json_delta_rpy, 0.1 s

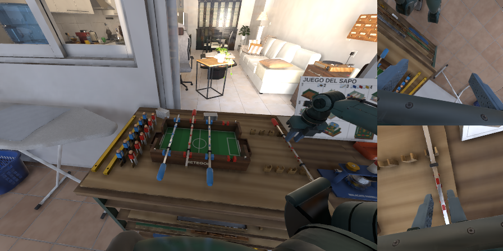R 343 -619 69, 17 -10 -98, -47 -88 1, 26. L 266 232 394, 0 0 -100, 0 100 0, 110. Base. Head -22 38. Camera 109 -32 482, 73 -30 -61, -37 -93 0

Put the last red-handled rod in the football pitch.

{"right": {"position": {"x": 0.2, "y": 0.4, "z": -9.2}}}
